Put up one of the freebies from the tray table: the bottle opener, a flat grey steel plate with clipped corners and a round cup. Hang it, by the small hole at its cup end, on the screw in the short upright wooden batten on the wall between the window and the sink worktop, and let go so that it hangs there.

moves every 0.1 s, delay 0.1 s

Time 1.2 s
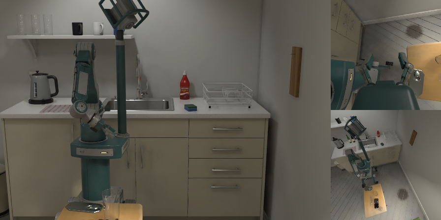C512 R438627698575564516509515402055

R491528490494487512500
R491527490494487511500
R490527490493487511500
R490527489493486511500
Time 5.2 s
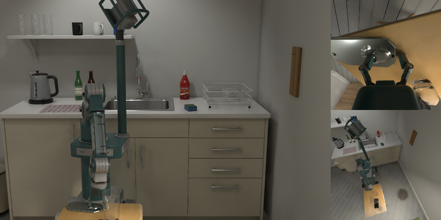C512 R422701659488599503597512481056

hold
R499501501
hold
R499501501500500501480
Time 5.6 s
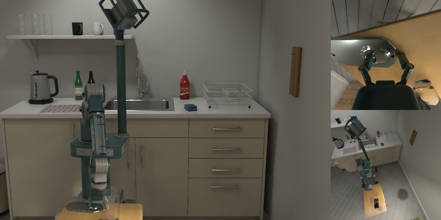C512 R423701659489599503597512481056

R499500501
R498499501
R496501502
R497501502
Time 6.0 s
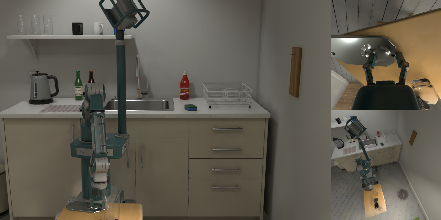C512 R423700659489599502598511481044

R498501501500503501500
R498500499500506501500
R497500497500510501490
R496500496500514501500
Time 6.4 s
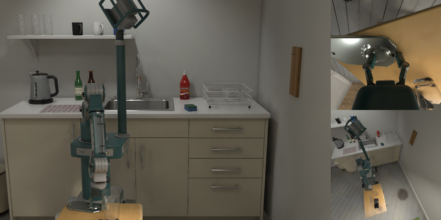C512 R422700658489599503596511475044

R495500495500517501500
R495500494500518501500
R494500494500519501500
R493500495500519501500
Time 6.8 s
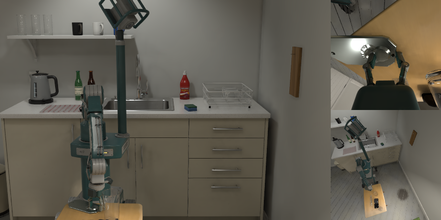C512 R421700656490599506587512452044

R492500495500518500500
R492500496500518500500
R492500497500517501500
R493500498500515501500
